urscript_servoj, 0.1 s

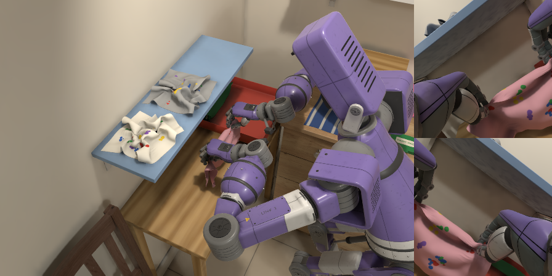R joints 102 38 -82 133 13 -91 82, 518 -41 155, 42 4 -91, 90 9 43, 0, tips 16 43 123, 21 55 125, 4 53 124, -12 50 122. L joints 103 53 -84 140 13 -91 87, 504 133 153, 42 2 -91, -90 -5 -42, 0, tips 17 -45 122, 21 -59 126, 4 -57 124, -13 -53 122. Torso joints 343. Base. Camera 37 833 1168, 38 -56 -73, -85 -53 -4
servoj([1.7744, 0.6598, -1.4293, 2.3195, 0.2227, -1.5883, 1.4351]) # right
rq_move(255) # right
set_thumb([0.016, 0.043, 0.123]) # right
set_index([0.021, 0.055, 0.125]) # right
set_middle([0.004, 0.053, 0.124]) # right
set_ring([-0.012, 0.050, 0.122]) # right
servoj([1.7926, 0.9245, -1.4655, 2.4512, 0.2264, -1.5848, 1.5212]) # left
rq_move(255) # left
set_thumb([0.017, -0.045, 0.122]) # left
set_index([0.021, -0.059, 0.126]) # left
set_middle([0.004, -0.057, 0.124]) # left
set_ring([-0.013, -0.053, 0.122]) # left
set_torso([0.343])
set_base([0.000, 0.000, 0.0000])

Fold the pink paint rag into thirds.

servoj([1.7759, 0.6832, -1.4322, 2.3270, 0.1462, -1.5611, 1.4372]) # right
set_thumb([0.017, 0.057, 0.117]) # right
set_index([0.020, 0.044, 0.121]) # right
set_middle([0.004, 0.050, 0.123]) # right
servoj([1.7937, 0.9137, -1.4690, 2.4474, 0.1461, -1.5781, 1.5223]) # left
set_thumb([0.017, -0.057, 0.117]) # left
set_index([0.020, -0.047, 0.121]) # left
set_middle([0.004, -0.053, 0.123]) # left
